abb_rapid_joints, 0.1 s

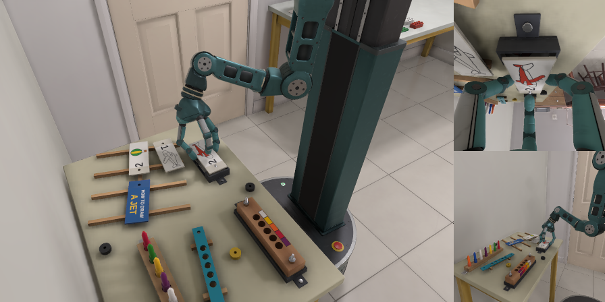R joints 25 -3 114 27 -85 -161, 383 3 45, -2 62 -78, -88 37 32, 46, tips 0 -38 152, 34 20 152, -15 9 147. Torso joints 658. Base. Camera 654 673 678, -34 -67 -66, -89 46 -1
MoveAbsJ [25.0,-3.5,113.8,26.9,-84.8,-161.2], vmax, fine, tool0;
g_MoveTo 46.4;
Set_thumb [0.0,-37.7,152.4];
Set_index [34.0,19.6,152.2];
Set_middle [-15.2,8.8,146.6];
Set_torso [658.2];
Set_base [0.0,0.0,0.0];

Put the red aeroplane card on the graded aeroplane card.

MoveAbsJ [25.0,-3.7,112.9,27.0,-83.8,-161.7], vmax, fine, tool0;
g_MoveTo 31.3;
Set_thumb [0.0,-22.0,148.2];
Set_index [13.0,9.6,145.2];
Set_middle [-15.2,8.9,146.7];
Set_base [0.1,0.0,0.0];
